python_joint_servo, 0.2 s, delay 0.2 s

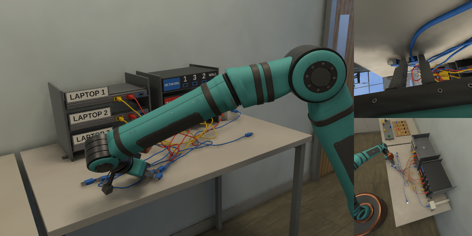R joints -62 22 93 -43 93 126, 522 553 17, 44 -64 -63, 82 57 0, 23. Camera -329 789 471, 88 -37 -30, -40 -92 -5
arm.servo_j([-1.090, 0.385, 1.624, -0.757, 1.626, 2.208])
arm.gripper.move(0.023)

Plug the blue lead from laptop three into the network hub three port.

arm.servo_j([-1.078, 0.377, 1.632, -0.755, 1.614, 2.199])
